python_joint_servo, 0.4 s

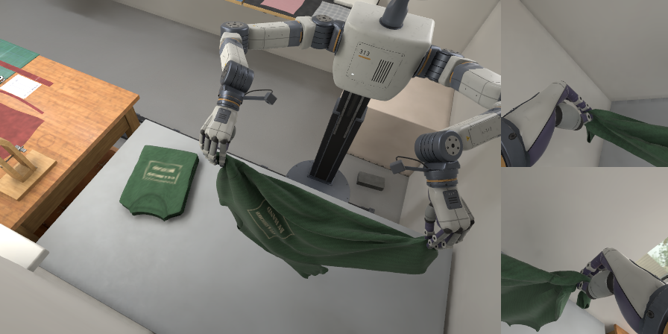R joints 99 50 -80 79 65 -51 30, 750 -311 610, 42 4 -91, 90 8 42, 1, tips 13 36 125, 21 52 126, 3 53 127, -13 48 122, -27 49 109. L joints 116 27 -107 71 58 -78 78, 753 239 613, 28 19 -94, -80 -50 -34, 0, tips 16 -37 125, 21 -52 126, 9 -51 126, -13 -47 122, -28 -49 109. Torso joints 906. Base. Camera 1156 -79 1299, -51 -18 -84, -39 92 4
right.servo_j([1.730, 0.875, -1.399, 1.378, 1.129, -0.898, 0.527])
right.gripper.move(0.001)
right.move_thumb(0.013, 0.036, 0.125)
right.move_index(0.021, 0.052, 0.126)
right.move_middle(0.003, 0.053, 0.127)
right.move_ring(-0.013, 0.048, 0.122)
right.move_little(-0.027, 0.049, 0.109)
left.servo_j([2.019, 0.469, -1.871, 1.238, 1.007, -1.363, 1.359])
left.gripper.move(0.000)
left.move_thumb(0.016, -0.037, 0.125)
left.move_index(0.021, -0.052, 0.126)
left.move_middle(0.009, -0.051, 0.126)
left.move_ring(-0.013, -0.047, 0.122)
left.move_little(-0.028, -0.049, 0.109)
torso.move(0.906)
base.move(0.000, 0.000, 0.000)

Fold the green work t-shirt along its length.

right.servo_j([1.731, 0.868, -1.400, 1.375, 1.128, -0.900, 0.529])
right.gripper.move(0.000)
right.move_thumb(0.021, 0.079, 0.101)
right.move_index(0.018, 0.026, 0.113)
right.move_middle(0.005, 0.039, 0.119)
right.move_ring(-0.013, 0.047, 0.122)
left.servo_j([2.018, 0.474, -1.871, 1.237, 1.006, -1.358, 1.357])
left.move_thumb(0.021, -0.081, 0.100)
left.move_index(0.019, -0.025, 0.113)
left.move_middle(0.005, -0.038, 0.118)
left.move_ring(-0.013, -0.047, 0.121)
base.move(0.000, 0.001, -0.071)
